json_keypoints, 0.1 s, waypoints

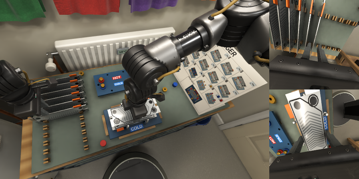R 419 -35 121, -1 0 -100, -100 1 1, 75. L 515 289 143, 0 0 -100, -100 1 0, 22. Base. Camera 267 73 638, 42 -25 -87, -32 -94 12
{"right": {"points": [419.5, -35.3, 240.8, 466.5, -35.5, 120.6, 371.3, -34.8, 121.1]}, "left": {"points": [515.1, 289.6, 262.5, 494.0, 289.5, 142.5, 536.2, 289.1, 142.5]}, "base": [0.0, 0.0, 0.000]}

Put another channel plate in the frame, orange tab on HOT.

{"right": {"points": [418.4, -35.2, 235.7, 462.2, -35.2, 115.9, 376.0, -34.7, 115.4]}, "left": {"points": [516.9, 289.5, 250.3, 494.2, 289.4, 130.6, 536.4, 289.5, 130.0]}, "base": [0.1, 0.0, 0.000]}
